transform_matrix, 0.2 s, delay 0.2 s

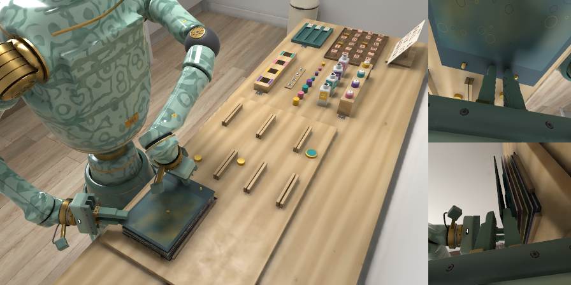R 339 -263 70, 90 43 -6, -3 -8 -100, 12. L 398 -88 73, 0 31 -95, -100 0 0, 12. Base. Camera 820 -576 813, -39 61 -69, 86 52 -3
right matrix: 0.434 -0.026 0.901 0.339 -0.899 -0.077 0.431 -0.263 0.058 -0.997 -0.057 0.070; gripper: 0.012
left matrix: 0.000 -1.000 -0.004 0.398 -0.951 -0.002 0.308 -0.088 -0.308 0.004 -0.951 0.073; gripper: 0.012
base: 0.000 0.000 0.000

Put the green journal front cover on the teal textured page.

right matrix: 0.433 -0.026 0.901 0.331 -0.899 -0.077 0.431 -0.284 0.058 -0.997 -0.056 0.071
left matrix: 0.001 -1.000 -0.004 0.398 -0.951 -0.002 0.308 -0.088 -0.308 0.004 -0.951 0.073
